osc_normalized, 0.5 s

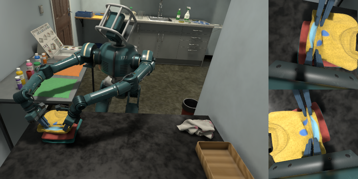R 560 -277 809, -4 46 -89, 99 10 1, 5. L 551 -170 807, 5 -45 -89, -100 -10 -1, 8. Base. Camera 1224 276 1540, -85 -10 -52, -16 98 8

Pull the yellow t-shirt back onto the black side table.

[-0.099, 0.009, 0.182, 0.000, 0.000, 0.000, 1.00, -0.097, 0.008, 0.186, 0.000, 0.000, 0.000, 0.91, 0.000, 0.000, 0.000]
